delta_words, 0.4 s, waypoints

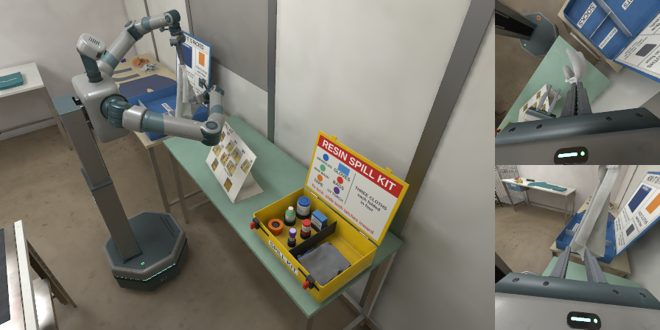R -367 895 1770, -65 45 62, 69 1 72, 34. L -425 708 1901, 5 100 0, 14 -1 99, 3. Base. Camera 2094, -2 63 78, 100 4 0

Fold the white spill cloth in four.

R left 8 up 6 away 26 tipaway 2 ccw 9 tipleft 1 close 1 L right 5 up 7 away 2 cw 11 open 3 B500500500
